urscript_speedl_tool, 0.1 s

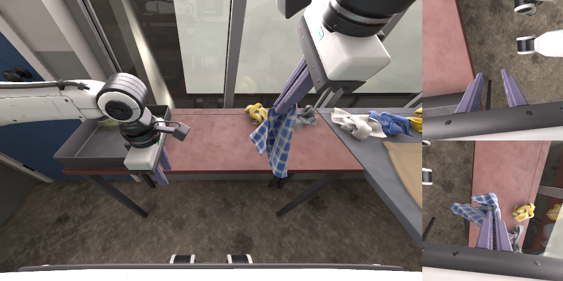R 159 186 268, 0 94 34, 1 -34 94, 4. L -138 384 202, 0 100 0, 0 0 -100, 40. Base. Head 0 49. Camera 1277, 0 75 66, 100 0 0

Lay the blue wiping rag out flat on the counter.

speedl(in_tool([0.000, 0.000, 0.000, 0.00, 0.00, 0.00]), a=5) # right
rq_move(251) # right
speedl(in_tool([0.000, 0.000, 0.000, 0.00, 0.00, 0.00]), a=5) # left
rq_move(176) # left
set_base([0.265, 0.000, 0.01])
set_head([0.00, 0.00])
